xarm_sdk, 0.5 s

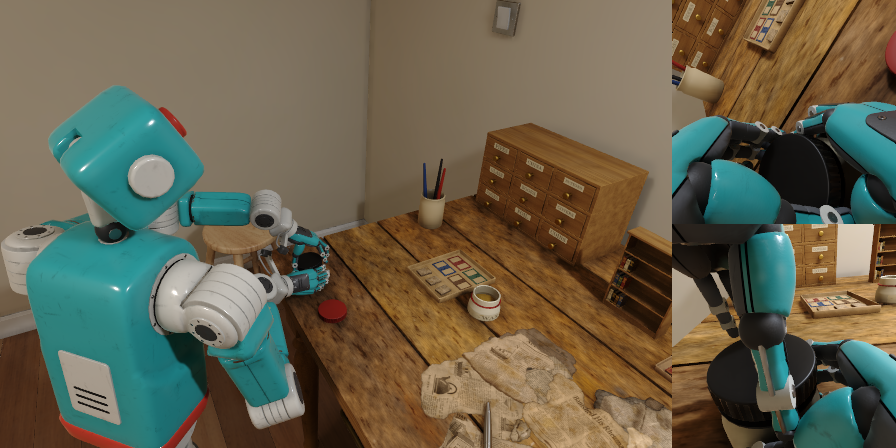R 409 -115 783, 85 20 -48, 30 -94 14, 52, tips 5 1 82, 18 62 83, 6 63 83, -6 63 80, -20 58 72. L 409 -115 808, 0 0 -100, -63 78 0, 61, tips 20 2 82, 14 -67 83, 1 -69 83, -7 -67 81, -18 -63 70. Camera -308 -426 1403, 80 28 -54, 33 -95 -1
right.set_servo_cartesian([409.3, -115.4, 782.7, 163.5, -59.8, 31.9])
right.set_gripper_position(695)
right.move_thumb(5.5, 0.7, 81.6)
right.move_index(17.7, 61.5, 83.0)
right.move_middle(5.9, 63.4, 82.7)
right.move_ring(-6.3, 62.5, 79.9)
right.move_little(-20.1, 58.2, 72.5)
left.set_servo_cartesian([408.7, -115.3, 807.9, 179.9, 0.3, -141.2])
left.set_gripper_position(814)
left.move_thumb(20.5, 2.3, 81.7)
left.move_index(13.6, -67.4, 82.8)
left.move_middle(1.2, -69.1, 82.7)
left.move_ring(-7.4, -66.7, 80.8)
left.move_little(-17.9, -63.3, 70.3)

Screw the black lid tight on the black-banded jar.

right.set_servo_cartesian([409.5, -116.2, 780.0, 163.6, -59.6, 32.0])
right.set_gripper_position(498)
right.move_thumb(7.1, 25.3, 79.8)
right.move_index(14.8, 47.5, 83.0)
right.move_middle(4.3, 53.1, 82.6)
right.move_ring(-7.5, 55.4, 80.9)
right.move_little(-21.2, 56.4, 72.4)
left.set_servo_cartesian([411.8, -115.4, 840.1, 179.8, 0.3, -141.2])
left.set_gripper_position(850)
left.move_thumb(10.5, 8.3, 80.8)
left.move_index(13.5, -69.6, 82.0)
left.move_middle(2.5, -69.8, 82.7)
left.move_ring(-8.5, -70.5, 80.7)
left.move_little(-18.9, -68.9, 68.0)
